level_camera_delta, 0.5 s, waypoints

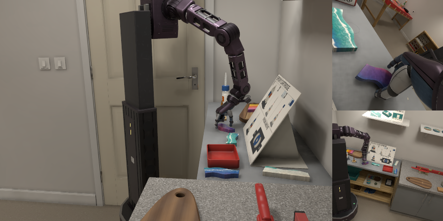R 262 458 1412, 0 100 0, -97 0 -25, 42, tips 12 2 105, 13 76 106, 6 36 62, -8 33 55, -18 33 50. Base. Camera 1330, -1 26 97, 100 3 0

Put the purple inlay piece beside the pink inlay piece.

R500505500500500500490t500508500i500492500m500500501r500501500l500500500 B500500500
